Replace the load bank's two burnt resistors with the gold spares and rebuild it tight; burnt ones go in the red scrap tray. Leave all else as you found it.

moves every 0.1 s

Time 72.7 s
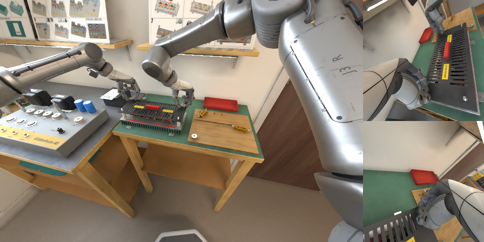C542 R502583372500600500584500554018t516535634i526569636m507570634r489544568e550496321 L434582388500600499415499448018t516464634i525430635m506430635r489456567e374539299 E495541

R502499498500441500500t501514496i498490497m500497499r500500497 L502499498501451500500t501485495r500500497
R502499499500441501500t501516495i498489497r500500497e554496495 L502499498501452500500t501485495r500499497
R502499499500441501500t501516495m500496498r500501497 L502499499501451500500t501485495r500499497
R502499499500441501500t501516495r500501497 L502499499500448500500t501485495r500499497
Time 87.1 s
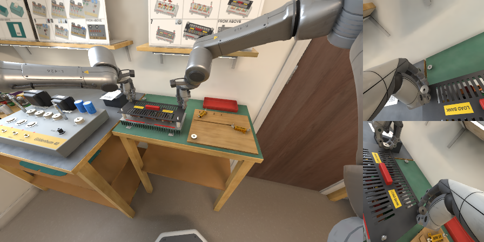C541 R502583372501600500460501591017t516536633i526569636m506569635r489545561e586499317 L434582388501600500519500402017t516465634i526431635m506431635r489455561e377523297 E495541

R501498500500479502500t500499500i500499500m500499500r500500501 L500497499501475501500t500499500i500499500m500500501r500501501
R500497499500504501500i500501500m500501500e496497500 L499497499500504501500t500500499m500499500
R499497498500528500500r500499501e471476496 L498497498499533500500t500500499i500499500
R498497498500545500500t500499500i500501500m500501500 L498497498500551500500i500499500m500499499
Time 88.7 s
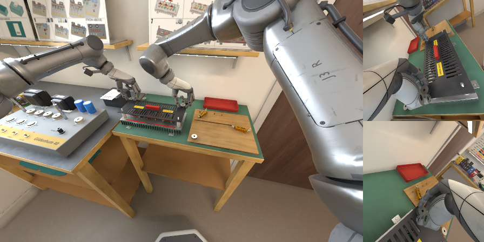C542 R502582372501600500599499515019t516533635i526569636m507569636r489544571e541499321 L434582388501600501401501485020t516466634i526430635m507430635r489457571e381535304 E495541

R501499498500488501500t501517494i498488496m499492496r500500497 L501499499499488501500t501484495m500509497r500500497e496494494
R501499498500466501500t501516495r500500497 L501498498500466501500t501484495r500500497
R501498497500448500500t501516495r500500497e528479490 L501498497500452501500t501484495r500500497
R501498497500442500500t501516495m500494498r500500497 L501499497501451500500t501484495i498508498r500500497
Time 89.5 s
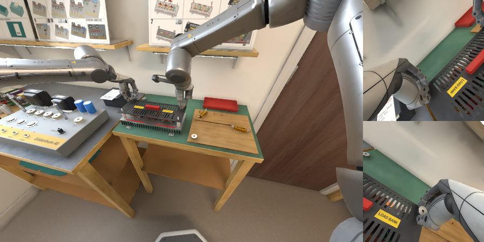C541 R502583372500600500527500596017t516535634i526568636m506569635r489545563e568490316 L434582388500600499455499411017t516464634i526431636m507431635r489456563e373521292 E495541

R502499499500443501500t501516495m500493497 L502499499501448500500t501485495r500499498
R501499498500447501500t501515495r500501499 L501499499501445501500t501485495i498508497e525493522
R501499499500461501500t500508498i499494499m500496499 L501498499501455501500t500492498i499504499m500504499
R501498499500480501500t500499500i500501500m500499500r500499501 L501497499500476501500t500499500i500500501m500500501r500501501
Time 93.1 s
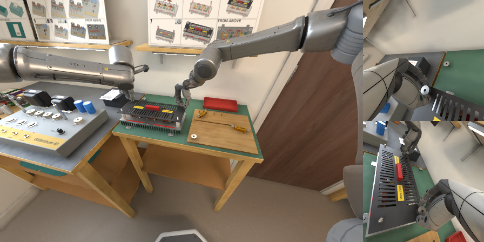C542 R502582372500600500439500579020t516533634i526570635m506569635r489547560e593504318 L434582388499600500561500420020t516467634i526430635m507431635r489455560e387516303 E495541

R498497497499530500500m500501500 L499497498499542499500t500500499i500498500m500499500
R498497497500542500500t500499500i500501500m500501500 L498497498500554499500m500499500
R499498499501548499500t500498500i500502500m500502500 L498499498500555499500t500503500i500497500m500497500e473510479
R500499501501550499500m500501499 L499499499501551499500m500497499
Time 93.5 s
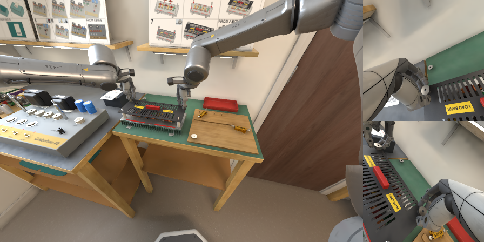C541 R502582372499600499486501599023t516532634i526571635m506573636r489547560e578492316 L434581388499600499499499400024t516468633i526427635m506429635r489455560e377518295 E495541

R501499500501552499500t500498500 L501499500501547499500m500498500
R501499500500552499500i500501500r500499501e442496503 L501499500500543499500r500500502
R500499500500552499500t500498500r500498505 L501498500500541499500t500501500i500501500r500501506
R500499500500552498500m501500501r500499506 L501498500500542499500t500502500r500501508
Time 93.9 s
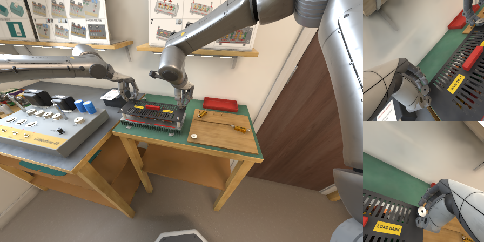C541 R501582373498600500555501583026t515530634i526573636m506573635r489545562e557489316 L434581388499600500440499420027t515470634i526426635m506427635r489455563e374521293 E495541

R501501499500552498500t500500501i499497500r500498509 L501500500500544499500t500500501m500502500r500501509
R501502499500552499500t500503501i499494500m501496501 L502500500500548499500t500497501i500504500m500505500
R501501499500549499500t501504500m500495500r500499504 L502500500500549499500e528525534
R501500499500532499500t501505500i500500499m500494500 L503500499499534499500t501495500i499500500m501500500
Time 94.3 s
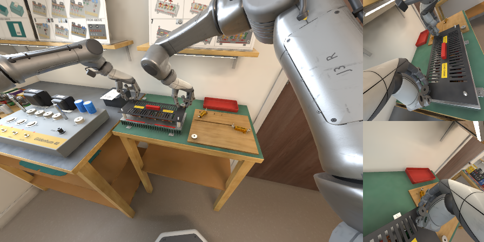C542 R502582373500600500596500526022t515531634i526569636m507570636r489543571e542497320 L434582389500600501404500473023t515469635i526429636m506430636r489456572e380531302 E495541

Rt501505500m500499500 Lt501495500m500498500
Rt500501500i500498500m500498499 L501498496t500499500i500501500m500501500
R501499497500500500500t500506498i499493500m500495498r500500499 L501498497500500500500t501493498i500505499m500505499r500500499
Rt501512496i499489498m499491496r500500497 Lt501488496i499508498m500509497r500500497
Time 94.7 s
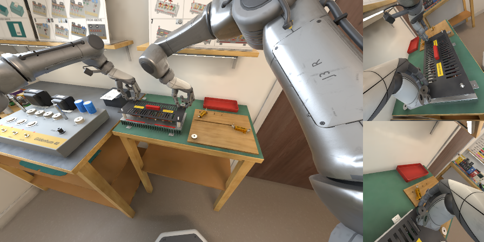C542 R501582372500600500599500516020t516534634i526570636m507570636r489543571e540498321 L434582388500600500401500485020t516466635i526430635m507429636r489456571e382532305 E495541

R501500499t501515495i498488496m499490496 Lt501485495i499507498m500510496
R500499499500497500500t501516495r500500497 L501498499500496500500t501489497i499504499m500507498r500500497
R500499498500480500500t501515495i498490497r500500497 L501498499500478501500t501489497m500506498r500500497
R501499498500462500500t501515495r500500497e518482492 L501498499500459501500t501489497r500500497
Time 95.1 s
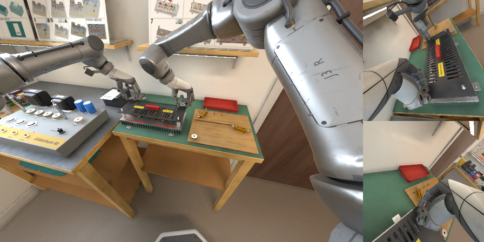C542 R501582372501600500597500526017t516535634i526568636m506568635r489544567e541497320 L434582388500600500404500473018t516465634i526431635m507431636r489456567e380531302 E495541

R501499498500451501500t501514495r500500497 L501498498501452500500t501489497r500500497
R501499499500448501500t501514496r500501497 L501499498501454500500t501488496i499506498m499507497r500500497
R502499499500448501500t500514496r500501497 L501499499501458500500t501487496m499508497r500499497e498474486
R501499499501448501500t501514496r500501497e546494495 L501499499501460500500t501485495i499507498m500509497r500499497
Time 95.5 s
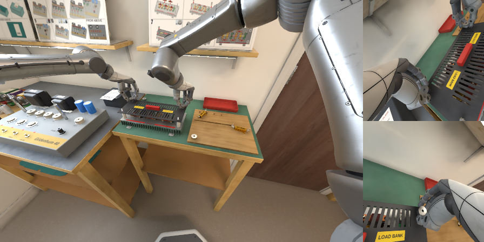C541 R502583373500600500557500582017t516534634i526568636m506568635r489544563e556490317 L434582388500600499440499420018t516465634i526431635m506431635r489456563e375520293 E495541

R501499499501449501500t501515495r500501498 L501499499501459500500t501485495m500508497
R501499499500449500500t501515495m500493497 L501499499501457500500t501485495r500499498
R501499499500449500500t500515495r500502499 L501499499501452500500t501485495
R501499498500451501500t500515495e554526504 L501499500500447500500t501485495r499498499
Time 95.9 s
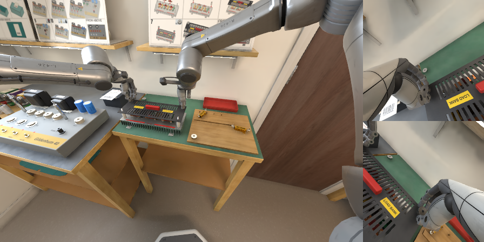C541 R502582373501600500496500600017t516534634i526568636m506568635r489545561e577492316 L434582388500600500487500401017t516464634i526431635m507431635r489455561e377515294 E495541

R501499498500456501500t500515495 L501499500500445500500t501485495
R501499499500462501500t500511497i499493498m500494498 L501498500500448501500t501489497i499505499m500506498e539492529
R501498499500476501500t500504499i500497499m500498499 L500497499500465501500t500496499i500501500m500502500r501501500
R500498499500492501500t500499500i500501500m500501500 L499497499500489501500t500499500i500499500m500499500
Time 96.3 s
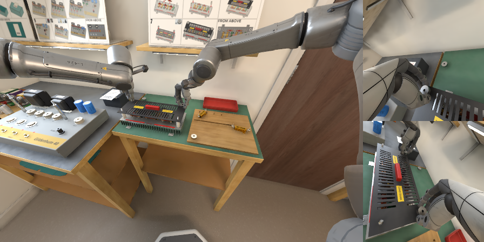C542 R502582372500600500439500580018t516534634i526568636m506568635r489547560e591503317 L434582388500600500560500420019t516466634i526431635m507431636r489453560e388512302 E495541

R498498498499513500500 L498497498500519500500t500500499i500499500
R498497498499530500500t500499500 L498497498500542500500i500498500m500499500e472507481
R498497498500542500500i500501500m500501500 L498498498500554499500t500500499m500499500
R499498498501548499500t500497500i500503500m500503500e445469495 L499499498500556499500t500502500i500497500m500496500
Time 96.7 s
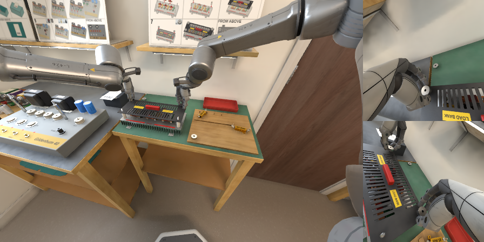C541 R502582372499600499469501595021t516532634i526570636m506571635r489547560e583495316 L435581388499600500518500402022t516467633i526429635m507429636r490454560e380514296 E495541

R500499500501551499500i500503500m500503500 L499499499500552499500m500497500
R500499500501552499500m500502499e440487500 L500499500501547499500
R501499500500552499500i500502500r500499502 L501498501501543499500r500500501
R501499500500552499500t500499500m501500500r500497506 L501498500500540499500t500502500r500501503
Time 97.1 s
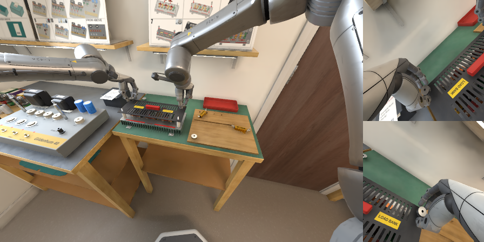C541 R502581372499600500539501592027t515530634i526573636m506574635r489547561e561488315 L434581388499600500452499412026t515469634i526426635m507427636r490454560e375517292 E495541

R501500500500552499500r500497507e448511507 L501499500500541499500r500501506
R501501499500552498500t500501500i499496499r500498509 L501500500500544499500t500500501i499501501m500502500r500502510
R500501499500552498500t501504500i499493499m500496500 L502500500500549499500t500497501i499504501m500506500
R500501499500549499500i500494500m500495500r500500503 L502500500499549499500t501496501i500505500e528527535
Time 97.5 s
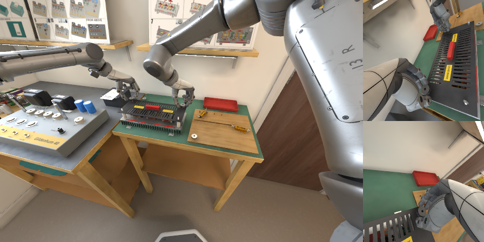C541 R502582373499600500586501550026t515530634i526571635m507573635r489543570e544493318 L434581389499600501414500448027t515470634i526427636m507428636r490456569e378527299 E495541

R501501499500532499500i500501500m500495500 L503501499499533499500t501495500i500502499m500501499
Rt500503501m500501500 L503499498499514499500t501494499
Rt500500501m500501500 Lt500496499i500503500m500502500
Rt500504499i499495500m500496499r500500499 L501498497t501490497i499507499m500506499r500500498
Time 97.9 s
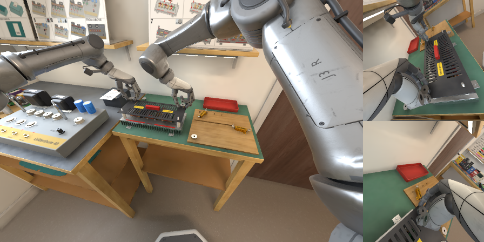C542 R501582372500600500599500515022t516533635i526572635m507572636r489543571e539498320 L434582388501600500401501485020t516466635i526429636m507429635r490457571e383531304 E495541

Rt501509496i499491498m500492497r500500497 Lt501485496i499510498m500510497r500500497
Rt501514495i499488497m499491496r500500497 Lt501483494i499509497m500511495r500500497
R501499499500493501500t501514495m499492497r500500497 L501499499500488501500t501483494m500510496r500500497
R501499499500479501500t501511496i499493498m500494498r500500497 L501499499500467501500t501483494r500500497
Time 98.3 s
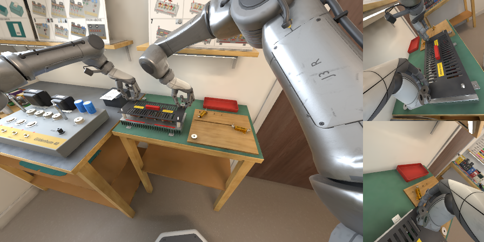C542 R501583372500600500598500519017t516535633i526569635m506568635r489543568e540497320 L434582388500600500402500480017t516465634i526432635m507432635r490456568e382530303 E495541

R502498499501468500500t500509498m500495499r500500497 L501499498501453501500t501483495r500500497
R501498499501464500500t500508498i499494499m500496499r500500497 L501499498501451500500t501483495r500500497e486471475
R501499499500464500500t500510497i499493498r500501497 L501499498501455500500t501484495r500499497
R501499500500463501500t501512497i498491498r500501497e525489494 L501499499501459500500t501484495r500499497
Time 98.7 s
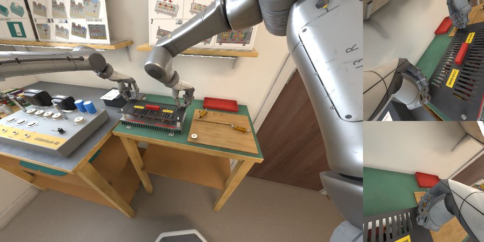C541 R502582372500600500579500562017t516535633i526570636m506567635r489544564e548491318 L434582389499600499435499424017t516465634i526432635m507431635r490456564e376519294 E495541

R501499500500464501500t501513496i498490497m501496498r500501497 L501499499501461500500t501484495
R501499500500464500500t500511497i499492498m501496499r500501498 L501499498501459500500t501483495r499499498
R501499500500464500500t500510497i499493498m501497499 L502499499501455500500t501484495
R501499499500463501500t500512497i499492498m500497499r500502499 L501499499501450500500t501484495r500499499e520492516
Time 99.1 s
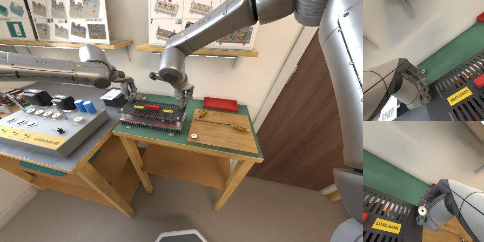C541 R502582373501600500538500593018t516534634i526569636m506568635r489545561e560488316 L434581388500600499487499401017t516465634i526432635m507431635r489455561e377513293 E495541

R501499499500464501500t500514496m500495498 L501499500500446501500t501484495r500499499
R502499499500465501500t500509497i499495498m500496498 L501499500500444501500t501484495
R501499499500472501500t500504499i499497499m500498499e530509501 L501499500501455501500t501492498i499504499m500505498e536493525
R500498499500485501500t500501500i500499500m500501500r500499500 L501498499500476501500t500499500i500499500m500499500r500501501
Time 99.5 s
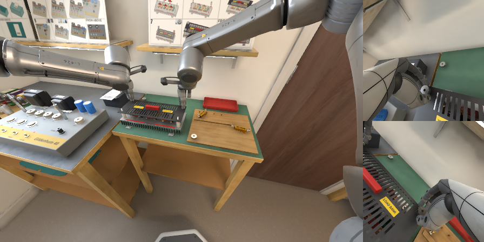C542 R502582372500600500491500600018t516534634i526570636m506567634r489547560e574491315 L434582388501600500556500417018t516466634i526432635m507431635r489454560e389510301 E495541

R499497499500503501500t500499500i500499500 L499497499500504501500t500500499
R498497499500521500500i500499500m500502501 L498497498500532500500t500500499i500499500m500499500
R498497498500532500500i500500499 L498498498500550500500i500499500e467510478
R498498498501536500500t500500499i500501500m500502500 L498498498500556500500t500501500i500498500m500499500
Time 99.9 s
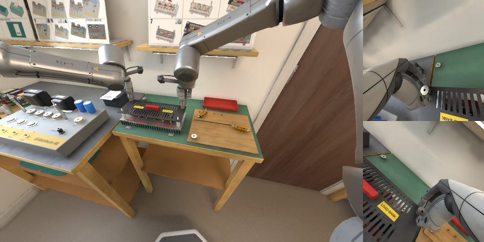C542 R502582372500600500506500600022t515532634i526570636m506570635r489546560e569489315 L435581388500600500537500407021t516467634i527430635m507430636r489455561e383511297 E495541

R500499499501537499500t500498500i500503500m500503500 L499499499500554500500t499504501i500496500m500496500
R501500500500537499500m501503499 L500498500500549499500i500496500
R501500500500537500500i500502500m500502500r500500502 L501498500500545498500t500503500i500498500m500498500r500500501
R502500499500537500500t500498500r500499505e465509506 L501498500501541498500r500501505
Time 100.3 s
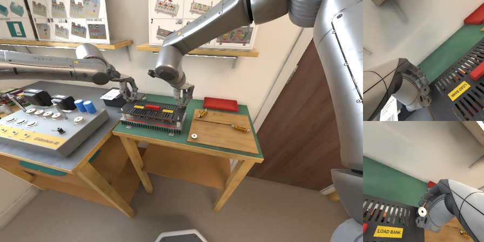C541 R501581373499600500560500580026t515530634i526573636m507574635r489546561e555489316 L434581388499600499459499409029t515471635i527426635m507426636r489455561e376514292 E495541

R501500499500536499500r500499506 L501498500501540499500i499501500r500501506
R500500499500536499500m501499500r500499506 L501499500500542499500t500501500m500501500r500501506
R501501499500536500500t500503501i500495500m501496500r500499506 L501500500500546500500t501496500i499503500m500504499r500501506
R501502500500536500500i500494500m500495500 L502501500500551500500i500505500m500506499e523531534
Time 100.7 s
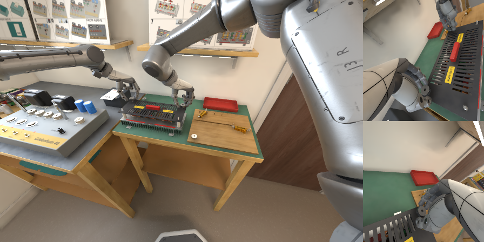C541 R502582373500600501592500540026t515529634i526572636m507572635r489544569e544494319 L434581389499600500415499448027t515471634i526427635m507427635r489456569e377524297 E495541

R501501500500528500500t501504501i500494500m500495500 L503500499500543499500t501496500m500505500
R501500499499515500500t501505500i500499500m500499500 L503499498499524498500t501496500i500499500m500499500
Rt501506500 Lt500498500i500501500m499500500
Rt500505499i499495499m500496499 Lt501492498i499505499m499504499r500500498
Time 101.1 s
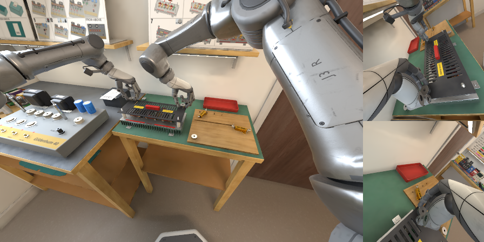C542 R501582372500600500599500515020t516534635i526569636m507571636r489544571e539498320 L434582388501600500401501485022t516467634i526429635m507430635r489457571e383530304 E495541

Rt501510496i498491497m500492497r500500498 Lt501487496i499508498m500508498r500500497
R502500499500498500500t501515494i498487496m499489495r500500497 L501499499500490501500t500492498i499505499m500506498r500500497
R501499498500497500500t501516494m499490496r500500497 L501499499500474501500t500491497r500500497
R501498498501496500500t501517495i498490497r500500497 L500498498500462501500t500490497i499504499r500500497e483480478
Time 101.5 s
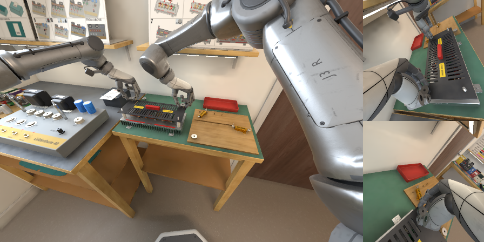C542 R502582372500600500599500516017t516534634i526567635m507568635r489544569e540498320 L434582388500600500403500476018t516466634i526431635m507431635r489457568e380528301 E495541

R501499498500495500500t501517495m500492497r500500497 L500499498501460500500t500490497r500500497
R501499498500495500500t501517495r500500497 L501499498501462500500t500488496i499506498m500507497r500499497
R501499498500495500500t501517495r500501497 L502499498501466500500t500487496i499508498r500499497e499476487
R501498498500496501500t501517495r500501497 L502498498501469500500t500486496m500507497r500499497
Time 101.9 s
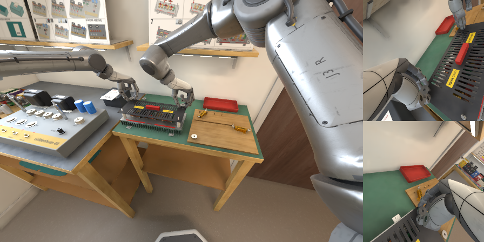C542 R502583373501600500597499523017t516534634i526567636m507568635r489544564e540497320 L434582388500600500434499425018t516465634i526431635m507431635r489456564e376518293 E495541

R501498498500496501500t501516495r500501497 L501498498501471500500t500486496r500499497
R501498498500496500500t500508498i499495499m500496499r500500499 L501498499501477500500t500493498i499503499m500504499r500500499
Rt500501500i500499500m500500501r500499502 L500497499501487500500t500499500i500499500m500501500r500501502
R501497498500489500500t500499500i500501500m500501500e502495497 L500497499500495500500t500501500m500501500
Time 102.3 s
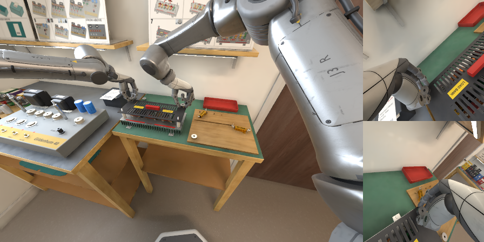C542 R501582373500600500596500527018t516534634i526568636m507568635r489545562e541496320 L435582388500600500459500409019t516466634i527432635m507430635r489455562e377513291 E495541

R501497499500474500500 L500497499500498500500i500499500m500500499e504497503
R501497499500462501500i500500499m500501499 L501497499500498500500t500501500m500499500
R502498498500458501500t500499499i500500499 L502498499500498500500i499499500m500498500
R502500498500457501500t499496499i500504499m500504499 L502501499500498500500t500502500i499498500m500497500
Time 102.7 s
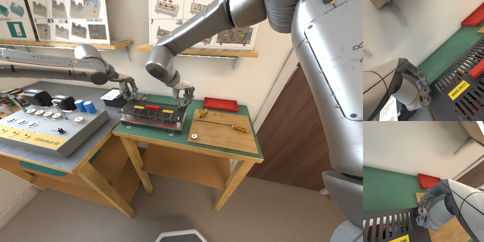C541 R502582372500600500574500568021t516532634i526570636m507570635r489544564e550490317 L434581388500600500462500407022t516468634i526429636m507429635r489456564e377512291 E495541

R501501499501457500500t499496500 L501502499500498500500
R501501499501466500500t500503500i499500500m500496500r500499507 L501501499500498500500t500497500i500505500m500505500r500500508
R502500499500483500500t501504501i499501501m500496501 Lt501496500m500505500
R501499499500496501500i500501500 L501499499i500506500m500505500
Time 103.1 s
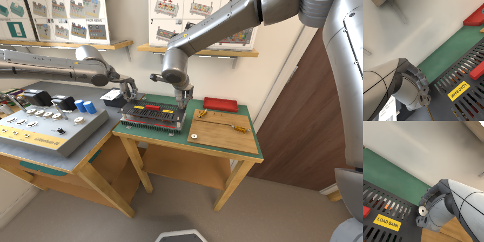C541 R502582372500600500536500593022t516532634i525573636m507570635r489543570e561489316 L434582388500600500465500406020t516467634i526431636m507430636r489457570e377512291 E495541

Rt501504500m500501500e498501500 L500499499500501500500i499503499m500502499r500500501
Rt500503499i500497499m500498499 Lt501491497i499505498m499504498r500500498
Rt500507498i499494499m500495498r500501498 Lt501484495i498508497m499507497r500500497
Rt500506498r500500497 Lt501483495i498509497m499508497r500500497
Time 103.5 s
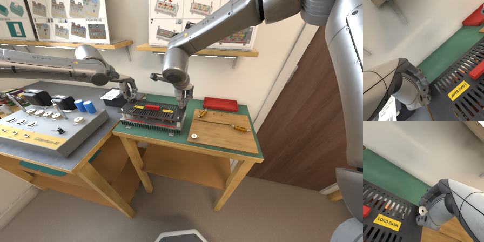C541 R502582372500600500536500593021t516534634i526572635m507570635r489543571e561488315 L434582388500600500464500407019t516466634i526431636m507431635r489456570e377512291 E495541

R501499499500497500500t500507498m500495498r500500497 L501499499500497501500t501482495i498510497m500508497r500500497
R501499499500493500500t500510497i500497499m500494498r500500497 L501498499500493501500t501482494r500500497
R501498499500492500500t501512496i500496499r500500497 L501497499500491500500t501482494i498511497r500500497
R501497499500494500500t501512496i500495499m500493497r500500497 L501497499500494500500t501482494r500499497
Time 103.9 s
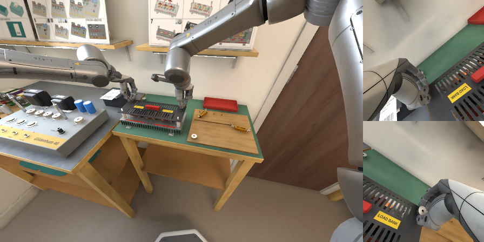C541 R502582372500600500530500595018t516535634i525570635m507569635r489544567e563488315 L434582388500600500470500405017t516465634i526432635m507432635r489456566e378511292 E495541

R501495499t500512496r500501497 L500495499501497500500t501482494r500499497
R501494499t501514496i499495499m500492497r500501497 L500494498t501482494r500499497
R501492499t501516495i499494498r500501497 L501491498t501482494r500499497
R501489499t501518494i499493498m500491496 L501490498t501482494
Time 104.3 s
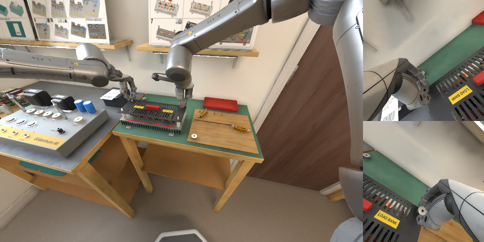C542 R502581372500600500527500596017t516535634i526569635m507569635r489545562e565487314 L434580388500600501473501404017t516465634i526432636m507432635r489455562e378511291 E495541

R501492499t500511497i499496499m500493498r500501498 L501492499t501482494r500499499
Rt500511497 Lt501482494r500499499
R501499500500499500500t500511497r500502499 Lt500482494
R501499499t500511497 Lt500482494
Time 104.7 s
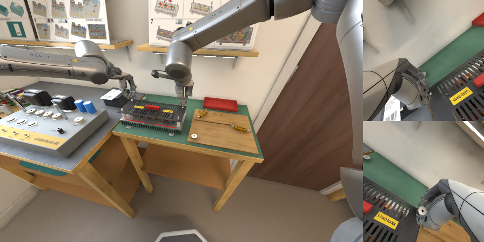C541 R502579372500600500527500596018t516535634i525569635m507569635r489546561e565487314 L434578388500600501474501404017t516465634i526432636m507432635r489454560e378510291 E495541

Rt500511497 Lt500482494
R504495495t500512497 L502495506500501500500t500482494
R510489488t500512497 L502488519500504500500t500482494
R520488478500499500500t500511497 L503492535500507500500t500482494
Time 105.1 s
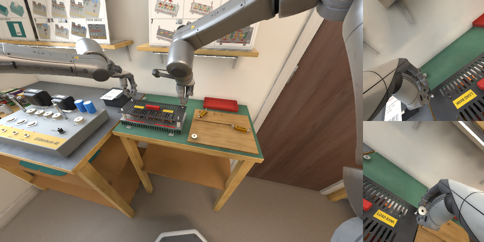C541 R503577371500600500526500597018t516535634i525569635m507569635r489547560e567485313 L435576392500600500471500404017t516465634i526432636m507432635r489454560e380510293 E495541

R530493466500498500500t500511496e529486482 L504505548500510501500t500482494e531518538
R533505462500498500500t500513496i499494499m499492497e529489483 L504528544500509501500t500482494e528528538
R530520464t501515495i499493498m499491496e522497491 L503549525501505500500t500482494e515532528
R522535474499499500500t501517495i499492498m500490496e508507505 L500557507t500482494e504529515
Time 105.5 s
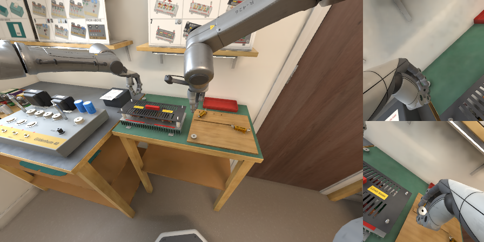C542 R515579357499600501523499597017t516535634i525569635m506569635r489547560e578481306 L435586408500600499461499408017t516465634i526432636m507432635r489454560e388519305 E495541

R510545486t501517494e493516517 L499548500501500500500t500482494e501523510
R503545495t501517494e485520523 L500533499t499482494e502517507
R500536499t500514496i499494498m499492497e485519520 L500518499t499482494
R500523499t500516495i499493498m499491496 L501507498t500491497i499505498m500504498
